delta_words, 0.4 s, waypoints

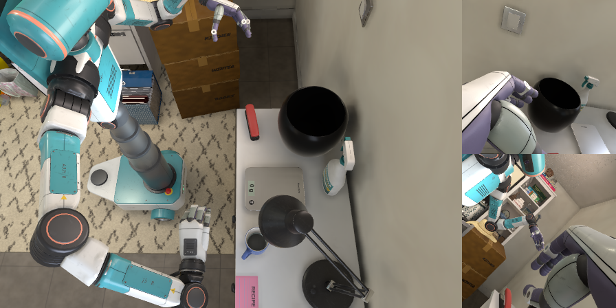R -140 876 210, 10 69 72, -7 -72 69, 23, tips 15 29 122, 21 66 123, 4 67 123, -12 67 120, -28 69 108. L -34 807 795, 12 55 -83, -98 -4 -17, 93, tips 15 10 122, 21 -103 119, 4 -105 123, -13 -106 119, -28 -101 98. Camera 1168, -4 91 41, 100 5 0

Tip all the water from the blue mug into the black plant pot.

R right 7 down 31 near 3 tipaway 18 cw 22 tipleft 6 close 1t500500500i500500500m500500499r500500500l500500500 L right 0
